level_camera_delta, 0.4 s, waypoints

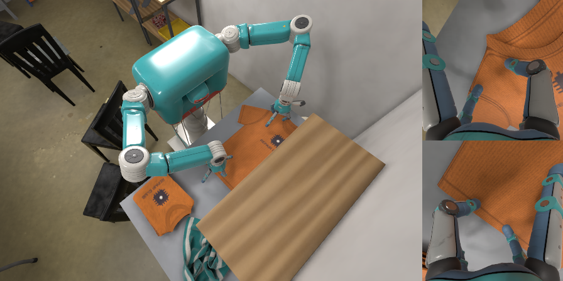R -31 927 282, -1 100 -1, 66 0 -75, 50, tips 0 -32 123, 90 0 114, 0 31 123, -90 0 114. L 295 928 569, 0 100 0, 67 0 -74, 50, tips 0 32 123, 95 0 109, 0 -32 123, -95 0 109. Base. Camera 949, -6 90 42, 100 7 0

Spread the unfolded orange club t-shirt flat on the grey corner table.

R500506499500500500501t500500500i504500496m500500500r496500496 L500507500500500500501t500500500i502500499m500499500r498500499 B500500500
